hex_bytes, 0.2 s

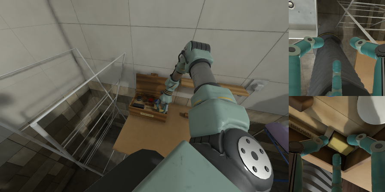R 140 609 503, -22 95 -23, 94 14 -32, 39, tips 0 -27 146, 24 14 146, -24 14 146. L -424 204 -26, -16 97 20, -29 -24 93, 55, tips 0 35 147, 30 -18 147, -31 -18 147. Base. Head -38 42. Camera 705, 0 67 74, 100 0 0

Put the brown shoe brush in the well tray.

7E07E978C800800800BB18008008007EC7F880380C7FD8038008008008008008009CE800800800800800800800800800800800800800800
